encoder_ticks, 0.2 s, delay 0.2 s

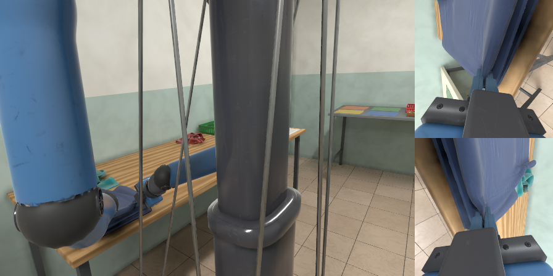R joints -29 -17 86 -47 -31 -28, 435 -112 49, 77 0 -64, 64 1 77, 8. L joints -34 -16 85 -50 -34 -22, 435 94 50, 77 0 -63, -63 0 -77, 9. Torso joints 836. Base. Camera -315 350 505, 63 -73 -26, -77 -64 -5
1717,1853,3023,1516,1701,1727,8,1665,1868,3010,1479,1663,1794,9,836,0,0,2048

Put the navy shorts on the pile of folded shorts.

1707,1841,3049,1522,1680,1726,26,1662,1857,3042,1512,1641,1765,27,836,0,0,2048
